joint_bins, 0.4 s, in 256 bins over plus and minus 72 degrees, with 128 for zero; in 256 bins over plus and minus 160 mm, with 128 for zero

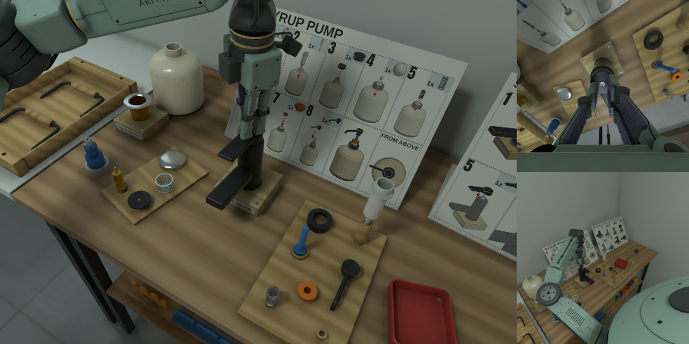R joints -28 106 76 79 -103 -106 146, 774 -127 184, 0 0 -100, -35 -94 0, 15. Torso joints 619. Camera 384 -428 589, 56 39 -73, 62 -78 5

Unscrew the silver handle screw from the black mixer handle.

128 132 133 127 122 133 46 1 128
